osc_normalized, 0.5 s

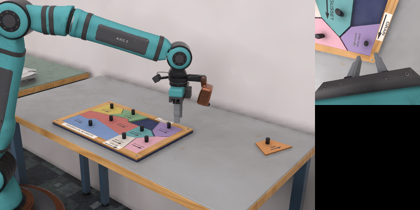R 401 -613 64, 0 0 -100, 96 29 0, 38. Camera -720 -1169 586, 81 46 -36, 50 -87 0

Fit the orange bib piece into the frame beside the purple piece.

[0.136, -0.691, 0.002, 0.003, 0.002, 0.000, 0.32]
